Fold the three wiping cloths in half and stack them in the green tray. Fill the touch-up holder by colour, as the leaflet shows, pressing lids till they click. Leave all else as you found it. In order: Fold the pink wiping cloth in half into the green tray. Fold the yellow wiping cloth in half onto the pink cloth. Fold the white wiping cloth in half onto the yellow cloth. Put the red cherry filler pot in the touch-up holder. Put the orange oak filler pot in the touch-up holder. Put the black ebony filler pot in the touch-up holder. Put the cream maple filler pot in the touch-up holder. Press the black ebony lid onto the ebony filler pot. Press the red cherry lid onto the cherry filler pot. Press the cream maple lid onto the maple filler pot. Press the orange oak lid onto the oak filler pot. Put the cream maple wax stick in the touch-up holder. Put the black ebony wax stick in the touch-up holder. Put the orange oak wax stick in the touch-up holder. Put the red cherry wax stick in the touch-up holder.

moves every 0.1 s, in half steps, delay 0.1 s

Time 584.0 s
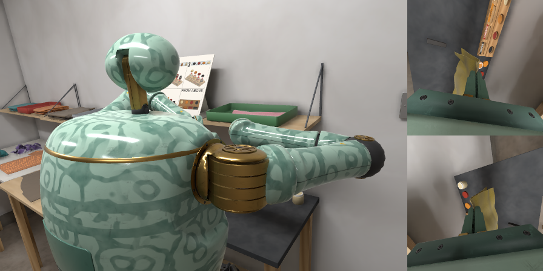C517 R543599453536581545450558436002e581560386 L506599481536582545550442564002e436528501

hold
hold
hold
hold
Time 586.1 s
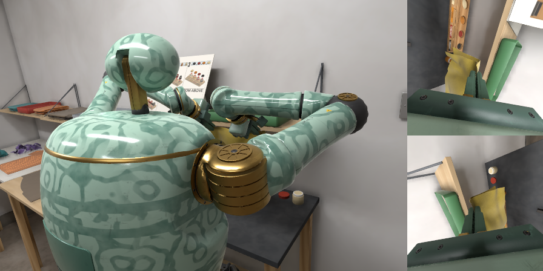C517 R539563463550561562463580452002e575537395 L503563491549561562538421548002e418513497

R497438508506500497500 L497440510507500495500
R501440508506500497500e492474499 L501440508507500495500
R503442508504500496500e492480501 L503444508504500496500
R505444510504500496500 L505442510
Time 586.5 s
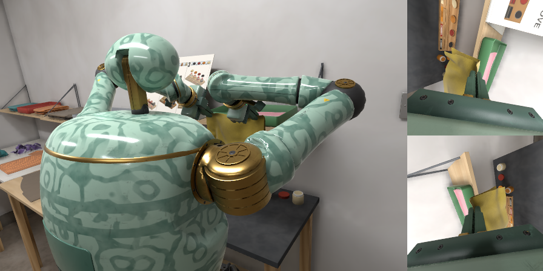C517 R538551465551557565465582456002e573529395 L502551493551557565535418545002e413509495

R505444512 L507444513502500498500
R509444515 L509442515
R513446517 L510448519502500498500
R518452524 L516452525
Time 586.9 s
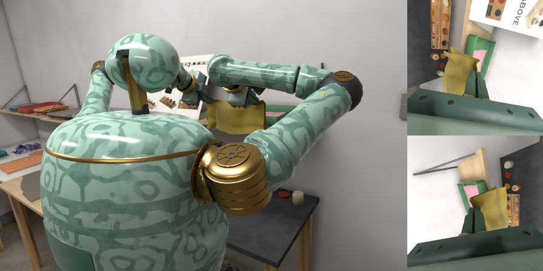C517 R540539468552555565466584457002e572525395 L504539496552555565534417544002e411507493

R523460530 L523460532
R529472537e492520523 L529470537500500500500
R533480541500500500500 L533478539500500502500
R535488541498500502500 L533488541498500502500
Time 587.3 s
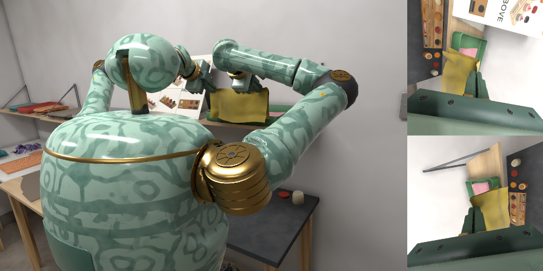C517 R544530474552555565466583457002e570526397 L508530503552555565534417544002e413507493

R536498541496500504500 L534498543496500502500
R536504543495500506500 L534504543494500503500
R534508543495500506500 L534508543493500505500
R535512541493500505500 L533510541493500505500
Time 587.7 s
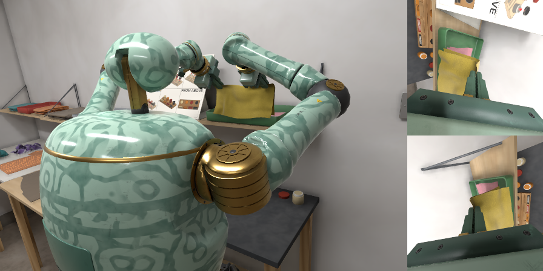C517 R552529483550559563464581454002e569531402 L516530512550559563536419547002e419509495

R533516539492500505500 L531512541492500505500
R531520539489500507500 L531518539489500507500
R529526537489500509500e482518524 L531524537489500509500
R529534535491500509500e484524525 L529532535491500509500
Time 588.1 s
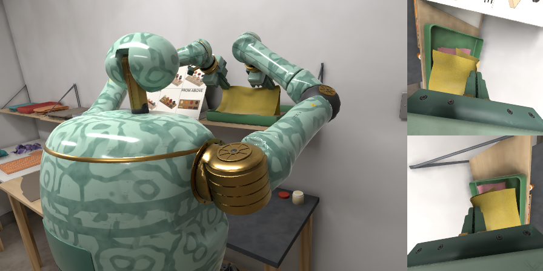C517 R559532492547566559460575448002e565534407 L523533521547566559540425552002e427512496

R525538530491500507500 L523536530491500507500
R516532522493500505500 L516530520493500505500
R509520513496500504500 L509520513496500504500
R505518507498500502500 L507518507496500502500
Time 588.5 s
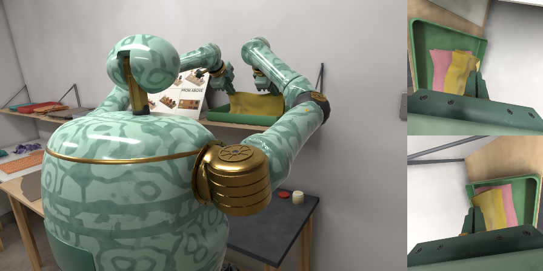C517 R564539499543572554455569443002e562538411 L528540528542572554545431557002e434517496

R507520509498500502500 L507520509
R509522511496500504500 L507520511498500502500
R509522511 L507522511498500504500
R505520508498500502500 L507520509496500504500
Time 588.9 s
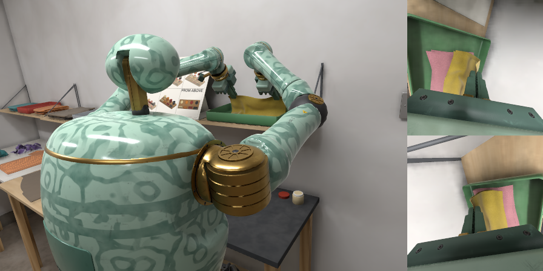C517 R566544501542574552454567442002e561539412 L530544530541574553546433559002e437519497

R505520507498500502500 L507520507
R505520507498500504500 L505520507498500502500
R505522507 L505522508498500502500
R505524507498500502500 L505522507498500502500
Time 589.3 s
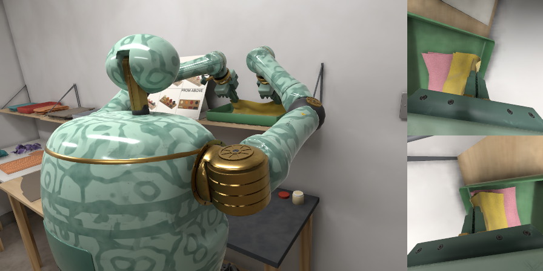C517 R567548503540576551453565440002e561541413 L531549532540576551547435560002e439522497

R505524507 L505522507498500502500
R505522507498500502500 L505522507
R507522507 L505522507
R505522507 L505522507
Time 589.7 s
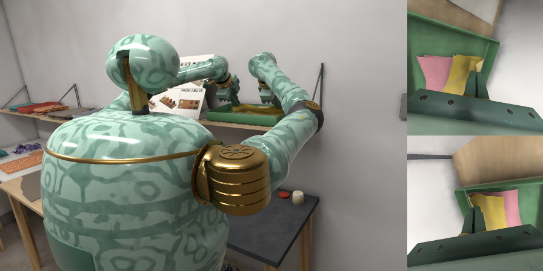C517 R569553505540577550452563440002e560544414 L533554534539578550548437561002e441525497

R505520507 L505522507
R504512502 L504512502
hold
hold
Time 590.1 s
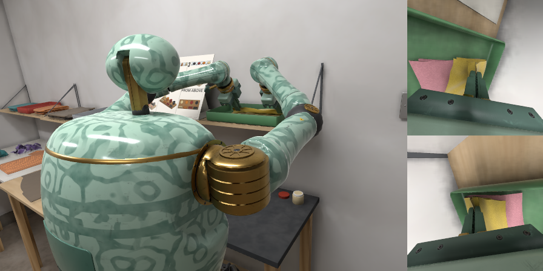C517 R570558507539578549452563439002e560546414 L534558535539578550548437561002e442527498

hold
L498500500
L500500500498500502500
R498494500 L498494498500500500500
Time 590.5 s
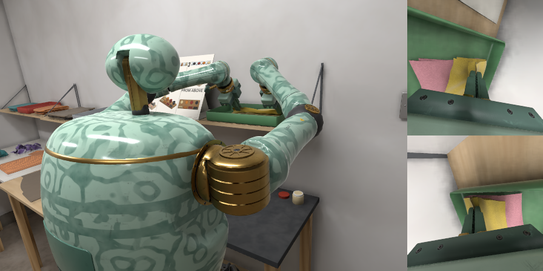C517 R570558506539577550452563439002e560546414 L534558535539577550548437561002e442527498

R498486498502500498500 L498486496502500498500
R496476496505500494500 L494476495507500495500e488486501
R495464493509500493500 L494466495509500493500e482478498
R495458493511500491500 L494458495511500493500e482482498
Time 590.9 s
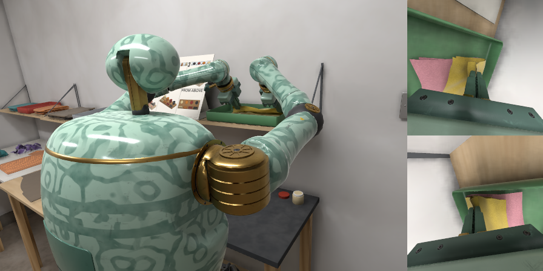C517 R570555506541576551453565440002e560545414 L534556535540576551547435560002e441526498

R496458496511500491500 L494458495511500493500e486486499
R498458500511500491500 L498458498511500491500
R498456500511500491500 L500458500511500491500
R498456498511500491500 L500456500511500491500
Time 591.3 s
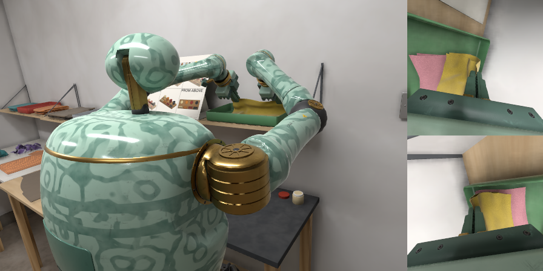C517 R569547506545569556457572446002e562543412 L533547534544570557543428555002e438522498

R500456500511500491500 L500454500511500491500
R502456502513500491500 L500456500511500491500
R502456502513500491500 L502458502513500491500
R504458502513500489500 L502458504513500489500
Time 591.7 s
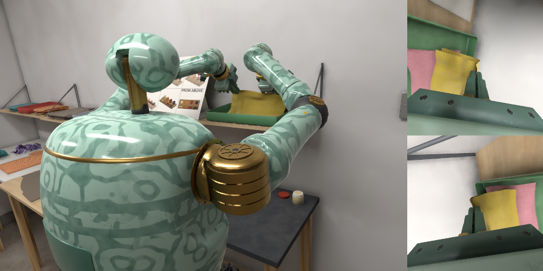C517 R569538506549561562462579452002e562540412 L533538534548562562538421549002e436520497

R504460502513500489500 L504460504513500489500
R505470508513500489500 L507470507513500489500
R513484517511500491500 L513484515513500491500
R518500524509500493500 L518500522511500493500
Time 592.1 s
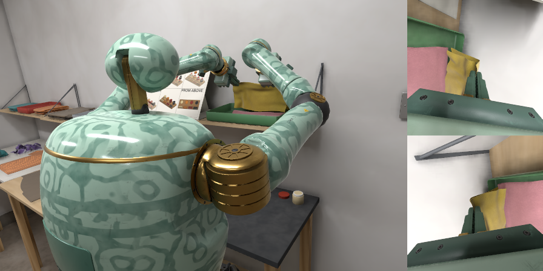C517 R570530507553552567468586459002e562538411 L534530536553552567532415541002e435518497

R522508526507500495500 L522508528507500495500
R520510522506500497500 L520510524504500496500
R513508515 L513508515
R507506509502500498500 L507504507502502498500
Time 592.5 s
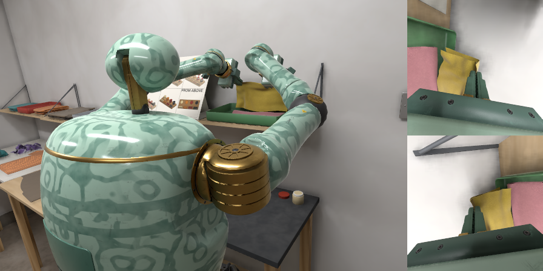C517 R574531512555546569471589464002e561540412 L538531541554547570529412537002e438521497

L502500502
hold
hold
hold
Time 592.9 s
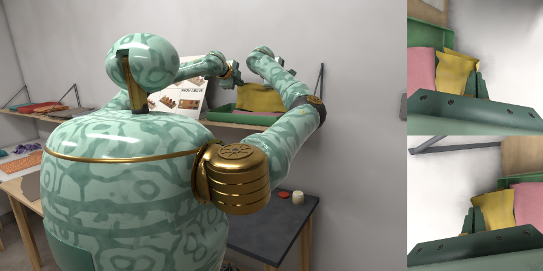C517 R575532514556545570472589464002e561540412 L539532542555546570528411536002e438522497

hold
hold
hold
hold
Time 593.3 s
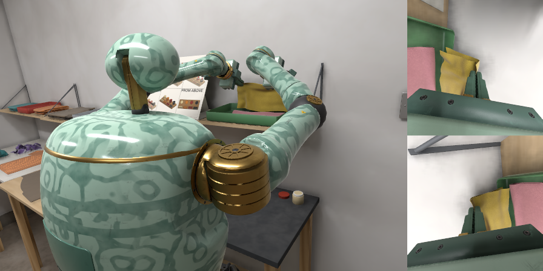C517 R575532514556545570472589464002e561540412 L539532542555546570528411536002e439522497

hold
hold
hold
hold
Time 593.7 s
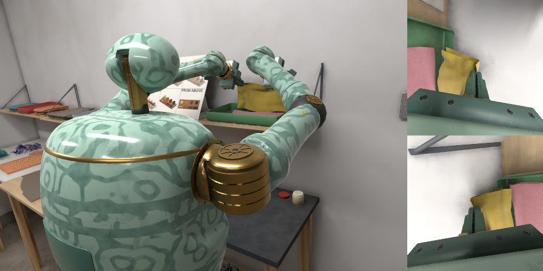C517 R575532514556545570472589464002e561540412 L539532542555546570528411536002e439522497

hold
hold
hold
hold
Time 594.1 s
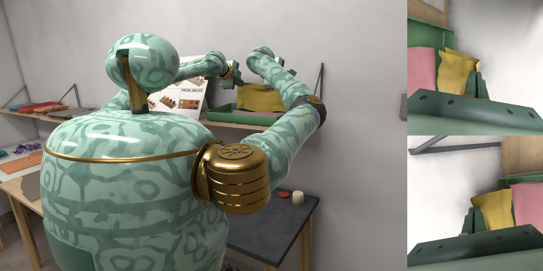C517 R575532514556545570472589464002e561540412 L539532542555546570528411536002e439522497

hold
hold
hold
hold
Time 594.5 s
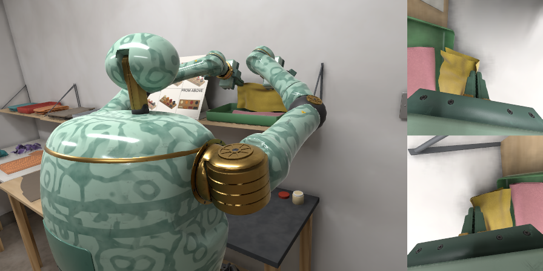C517 R575532514556545570472589464002e561540412 L539532542555546570528411536002e439522497

hold
hold
R498498498
R496502496 L496502496
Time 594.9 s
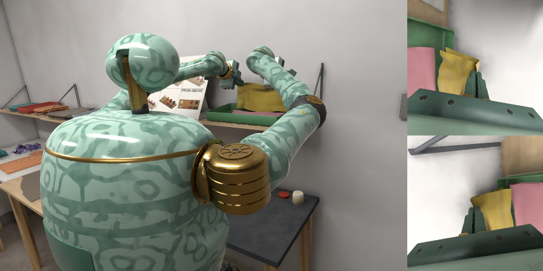C517 R575532514556545570472589464002e561540412 L539532542555546570528411536002e439522497

R493506491498500502500 L493506491498500502500
R489510487496500502500 L489512487
R487514483496500504500 L487514483496498504500e488490499
R488516481496500504500 L485516483494498503500e486494501
